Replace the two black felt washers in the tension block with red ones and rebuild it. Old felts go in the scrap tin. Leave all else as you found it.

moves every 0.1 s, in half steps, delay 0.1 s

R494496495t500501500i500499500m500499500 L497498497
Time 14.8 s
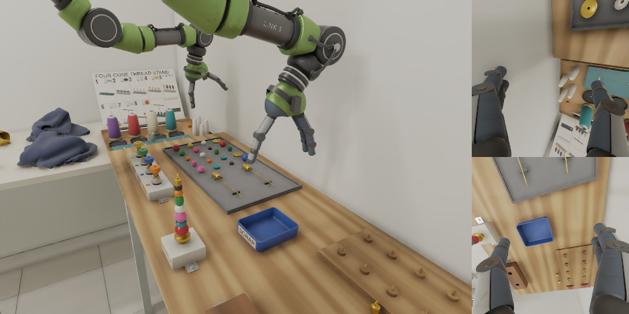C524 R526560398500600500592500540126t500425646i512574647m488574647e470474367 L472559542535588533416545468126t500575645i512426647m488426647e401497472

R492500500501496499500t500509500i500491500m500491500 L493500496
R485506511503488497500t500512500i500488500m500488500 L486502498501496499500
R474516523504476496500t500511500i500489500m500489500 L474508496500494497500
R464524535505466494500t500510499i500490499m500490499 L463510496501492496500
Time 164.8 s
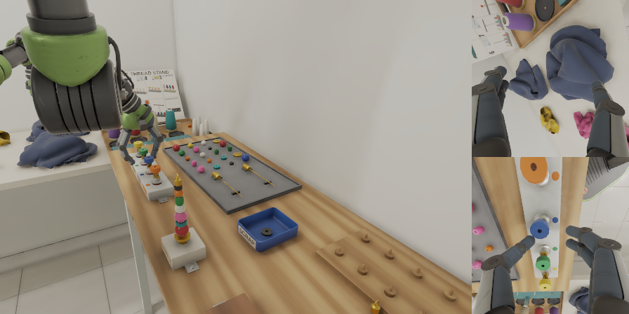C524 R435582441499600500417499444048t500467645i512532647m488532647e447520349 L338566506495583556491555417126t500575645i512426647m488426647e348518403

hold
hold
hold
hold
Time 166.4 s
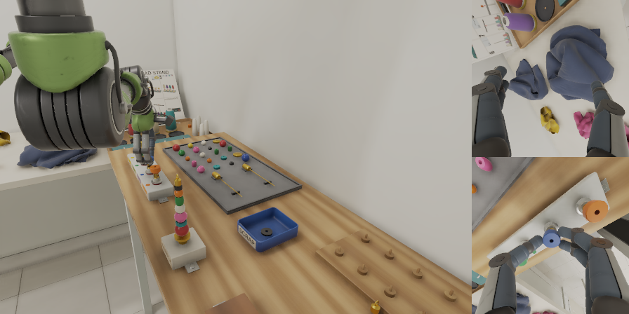C524 R437583440500600500497500400026t500478645i512521646m488521646e451521337 L338565506495583556491555417126t500575645i512426647m488426647e348518403

Rt500498501
hold
R501500496
hold
hold
R500498497500498500500
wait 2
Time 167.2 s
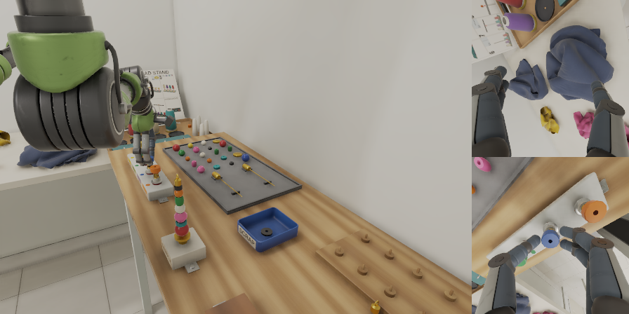C524 R437583440500600500498500400030t500476646i512523646m488522646e451521337 L338565506495583556491555417126t500575645i512426647m488426647e348518403

Rt500506499i500495500m500496500
hold
Ri500495500m500496500
Rt500502499i500500499m500501500
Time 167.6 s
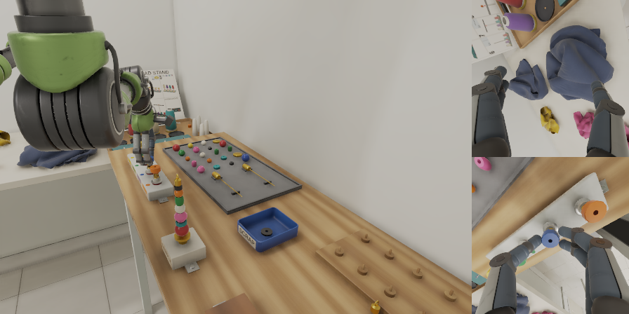C524 R437583440500600500498500400023t500479646i512519647m488519646e451521337 L338565506495583556491555417126t500575645i512426647m488426647e348518403

Rt500507498i500497499m500498499
Rt500511496i500493498m500494498
R501500496500522500500t500513495i500492497m500492497
R501500496500558500500t500513495i500491497m500493498
R503498494500590500500
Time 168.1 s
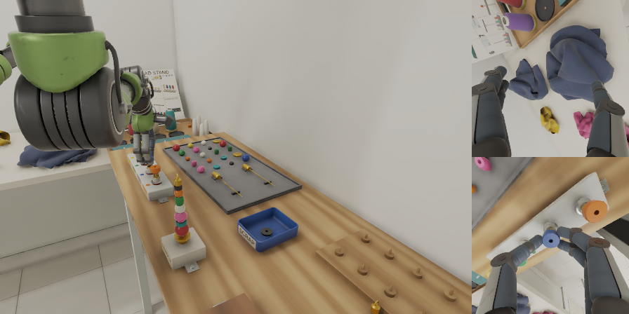C524 R437583440500600500492500400019t500481645i512518646m488517645e451521338 L338565506495583556491555417126t500575645i512426647m488426647e348518403

R503498494500608500500
R503498494500614500500
R503498494500616500500
R501498493500616500500
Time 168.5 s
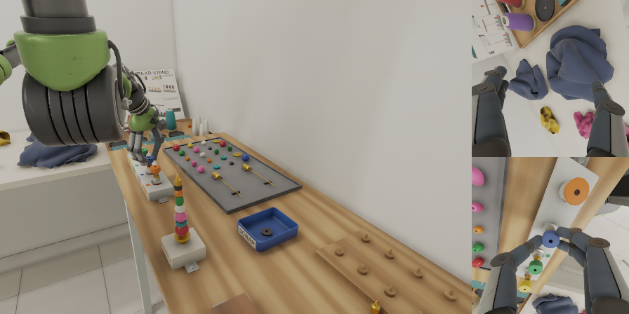C524 R437583440499600500435499424019t500481645i512517646m488516645e449520344 L338566506495583556491555417126t500575645i512426647m488426647e348518403

R501498493499614499500
R501498493499614499500
R501498493499614499500
R501498493499596499500
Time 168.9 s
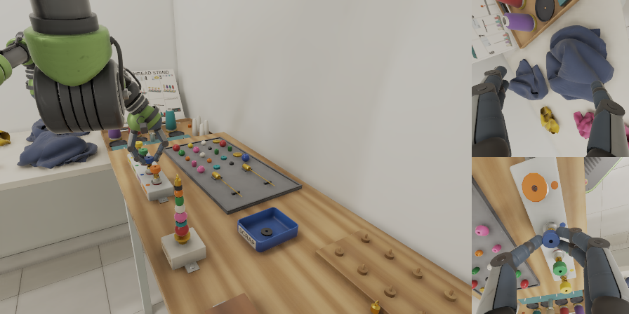C524 R438583440499600501402499482019t500481645i512517646m488516645e445519355 L338565506495583556491555417126t500575645i512426647m488426647e348518403

R501498493499558499500
hold
R500498494497506500500
hold
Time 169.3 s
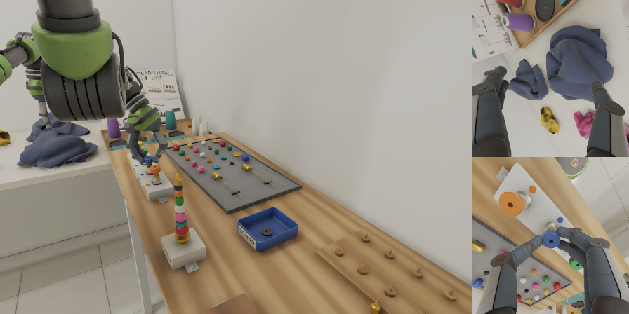C524 R438583440500600501401500515019t500481645i512518646m488517645e444517359 L338566506495583556491555417126t500575645i512426647m488426647e348518403

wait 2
Rt500506498i500496499m500497499
Rt500499500i500499500m500499500
Rt500498500i500501500m500502500
Rt500498500i500503500m500503500
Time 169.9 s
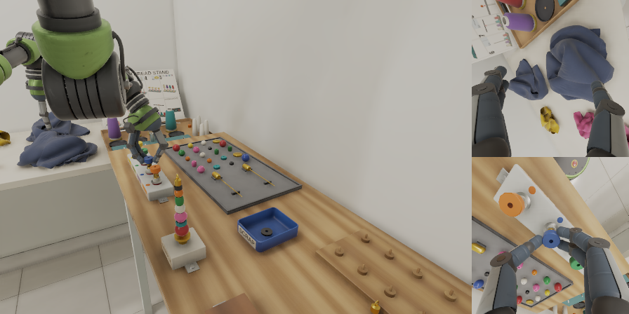C524 R438583440500600500401500516021t500480645i512518646m488517646e444517360 L338565506495583556491555417126t500575645i512426647m488426647e348518403

hold
R501498496i500502500
R500498497500480500500
R501500499501444501500
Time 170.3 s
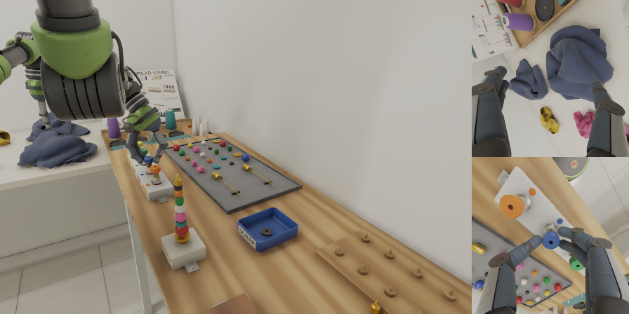C524 R437583439500600500401500515025t500478645i512521646m488520646e444517359 L338565506495583556491555417126t500575645i512426647m488426647e348518403

R501500499501410501500
R500500497503392500500
R500498497501388499500
R500498497501388499500
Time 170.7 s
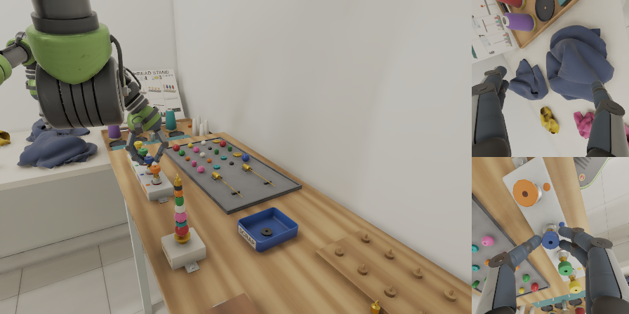C524 R437583440499600500407499465026t500478645i512521646m488520646e447520350 L338565506495583556491555417126t500575645i512426647m488426647e348518403

R501498499503388500500
R500498500503386500500
R499498499501386501500
R499498499503386500500t500501499
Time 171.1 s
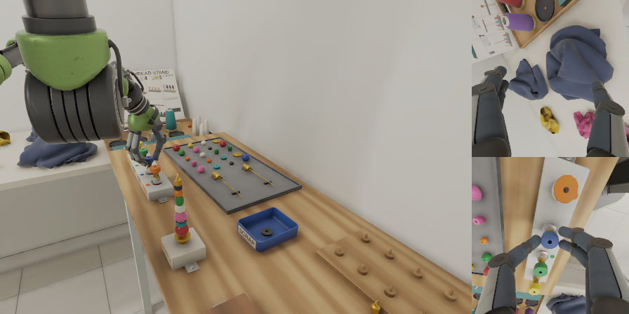C524 R437583440500600499450499413026t500477645i512521646m488520646e450521340 L338565506495583556491555417126t500575645i512426647m488426647e348518403

R501498499503408500500
R501498499503444500500
hold
Rt500501500
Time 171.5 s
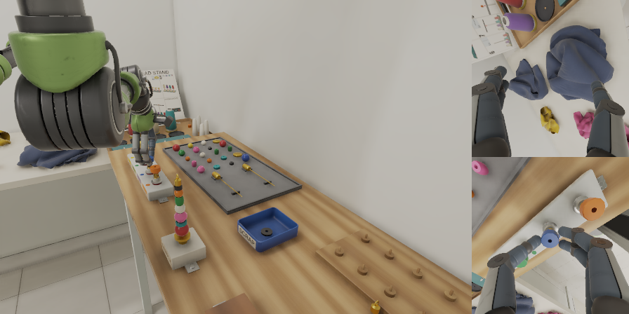C524 R437583440500600500497500400026t500478644i512521646m488520646e451521337 L338565506495583556491555417126t500575645i512426647m488426647e348518403

hold
hold
R503500497t500503501i500496500m500497501
hold
Rt500499500i500501500m500501500
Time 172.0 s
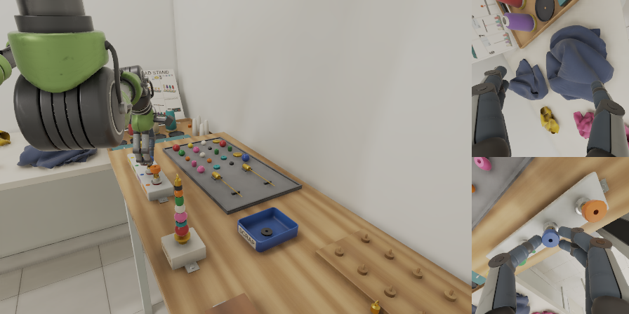C524 R437583440500600500498500400023t500479646i512519646m488518647e451521337 L338565506495583556491555417126t500575645i512426647m488426647e348518403

Rt500503498i500498499m500499499
Rt500508497i500494498m500495498
Rt500511496i500492497m500493497
R500498497500522500500m500494498
R501498496500560500500t500511496i500492497m500493498
R501498496500596500500i500492498
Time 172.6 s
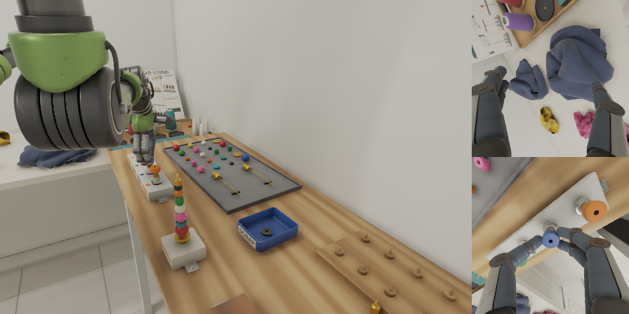C524 R437583440500600500491500400020t500480644i512517645m488517645e451521338 L338565506495583556491555417126t500575645i512426647m488426647e348518403

R501498496500622500500
R501498496500634500500i500493498m500495498
R503498494500640500500
R503498494499640499500
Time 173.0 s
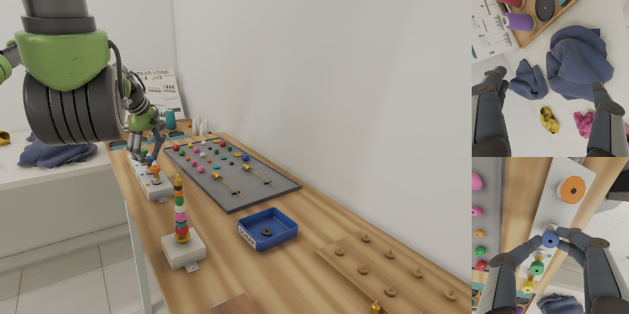C524 R437583440498600500429499430019t500480644i512517646m488516645e448520346 L338565506495583556491555417126t500575645i512426647m488426647e348518403

R501498493499640499500
R501498493497626497500
R501498493497586497500
hold
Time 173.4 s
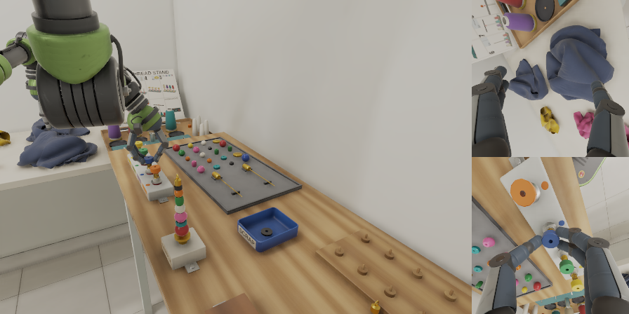C524 R437583440499600500400499501019t500480644i512516645m488517645e445518358 L338565506495583556491555417126t500575645i512426647m488426647e348518403

Rm500492498
hold
hold
Rt500507498i500497499m500494498
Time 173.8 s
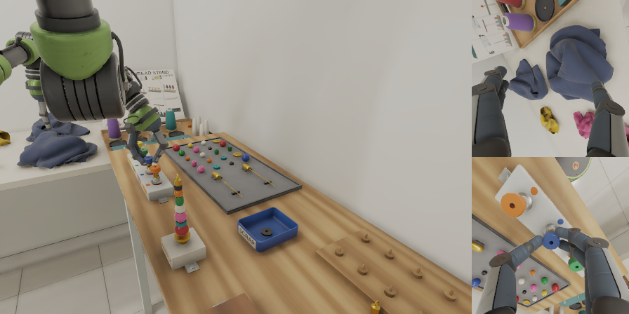C524 R438583439500600500401500512019t500481644i512515645m488518646e444518359 L338565506495583556491555417126t500575645i512426647m488426647e348518403

R500500497t500502500i500499500m500499500
Rt500499500i500501500m500501500
R500496497t500498500i500503500m500503500
R500492497t500497500i500504500m500504500
R501484499t500495500i500508500m500506500
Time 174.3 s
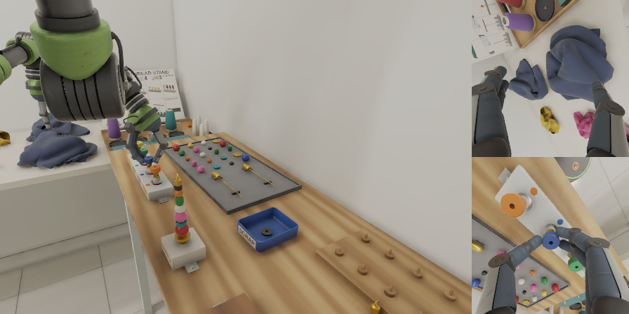C524 R437582439500600500401500512024t500478644i512518645m488521646e444518359 L338565506495583556491555417126t500575645i512426647m488426647e348518403

R501474499t500485501i500516501m500513501
R500464500t500488501
R492458512500502500500i500511501m500509501
R482458532500504500500t500497500
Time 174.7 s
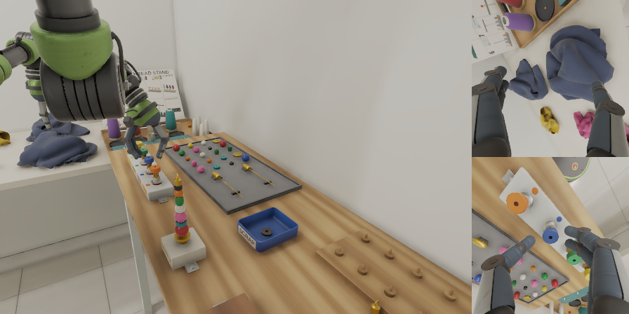C524 R437577440500600500401500512050t500466645i512532647m488533647e444517359 L338565506495583556491555417126t500575645i512426647m488426647e348518403

R466464561500506500500m500502500
R452472586500508500500t500499500
R443478602500508500500
R441484605501508501500
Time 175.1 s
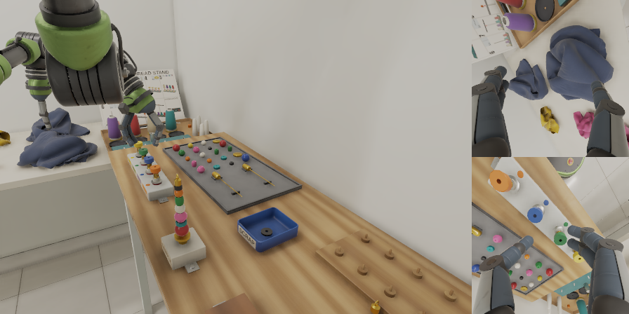C524 R430572453500600499401500516053t500464645i512535647m488534647e439512374 L338565506495583556491555417126t500575645i512426647m488426647e348518403

R444494598501508501500
R453504582503508500500
R470516554
R484522526
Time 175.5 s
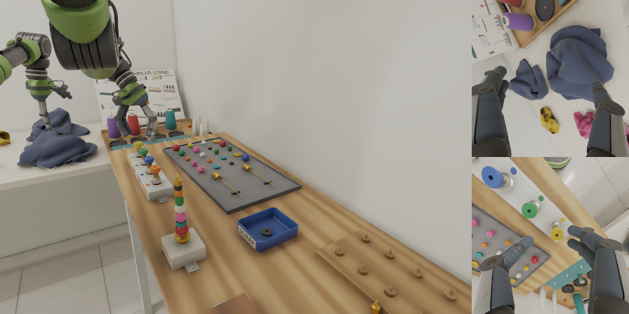C524 R421573469500600500402500521053t500464645i512535647m488535647e432500392 L338566506495583556491555417126t500575645i512426647m488426647e348518403

R495518506
hold
hold
hold
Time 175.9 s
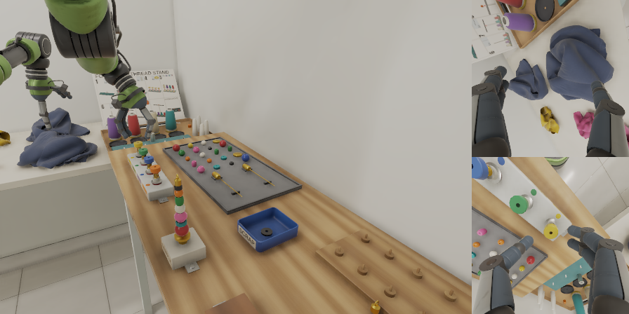C524 R420575470500600500402500521053t500464645i512535647m488535647e431498394 L338565506495583556491555417126t500575645i512426647m488426647e348518403

hold
R501506499t500508500i500491500m500491500
R501514499t500512500i500488500m500488500
R501526499t500512500i500488500m500488500
R503534497t500512500i500488500m500489500
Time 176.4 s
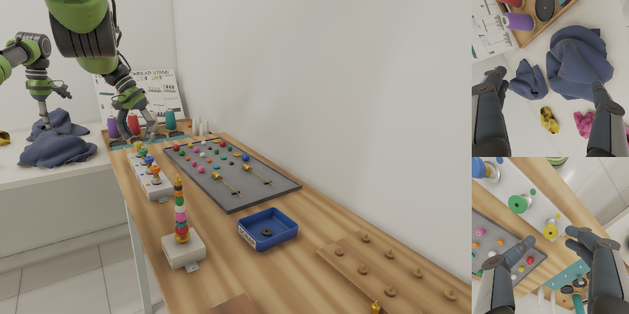C524 R420577470500600500402500521037t500473646i512527647m488526647e430497395 L338565506495583556491555417126t500575645i512426647m488426647e348518403

R501534496t500507498i500494498m500494498
R501524499t500502500i500497500m500497500
R500512497t500506499i500495499m500495499
R500506497t500513495i500490497m500490497
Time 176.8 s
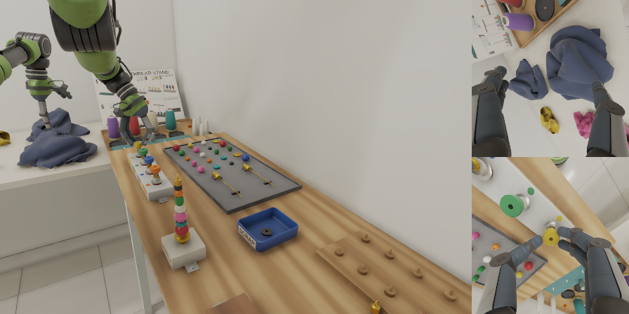C524 R420582470500600500402500521023t500479645i512519646m488519646e429494398 L338565506495583556491555417126t500575645i512426647m488426647e348518403

Rt500521491i500484494m500485494
Rt500518492i500486495m500488495
Rt500516494i500488496m500490497
R500498497500494500500t500515494m500491497
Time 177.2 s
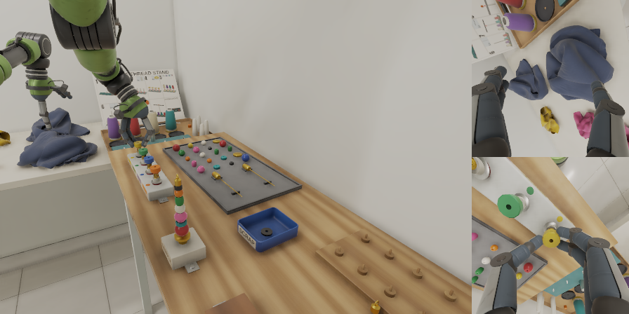C524 R420583470500600500402500521018t500482644i512518646m488516645e429494398 L338565506495583556491555417126t500575645i512426647m488426647e348518403

R500498497500456500500t500514495
R499500499500414500500i500489496
R499500499500380500500m500492497
R500498497500376500500t500514495
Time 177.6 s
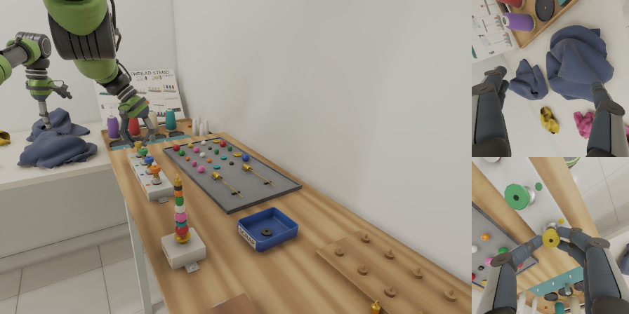C524 R420583471499600499402499481018t500481644i512518646m488516645e432501390 L338565506495583556491555417126t500575645i512426647m488426647e348518403

R500498497501410499500
R501498499503452500500t500513495
hold
hold
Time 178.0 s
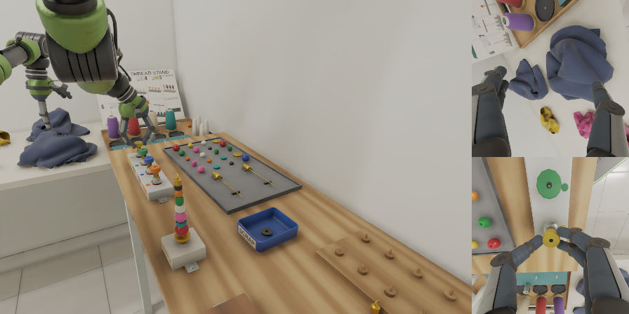C524 R420583471500600500417500444019t500481644i512518646m488516646e434507382 L338565506495583556491555417126t500575645i512426647m488426647e348518403

hold
R498498496t500510496i500491497m500494498
R497498495t500503499i500497499m500498499
R495498493t500499500i500501500m500501500
R494498492t500498500i500502500m500502500
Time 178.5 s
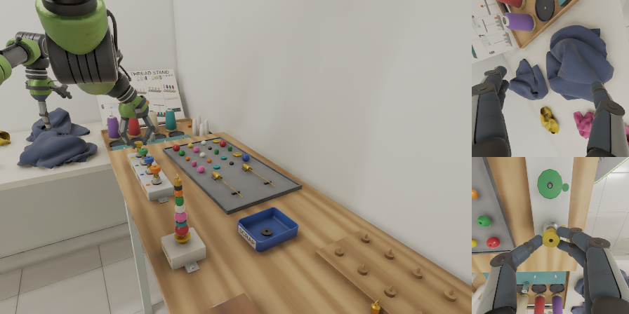C524 R420583471499600500417500444020t500480645i512518646m488516646e435507381 L338565506495583556491555417126t500575645i512426647m488426647e348518403

R491498489t500498500i500504500m500504500
R491498489t500498500i500505500m500505500
R489500488t500490500i500512501m500513501
R489500488t500490500m500512501
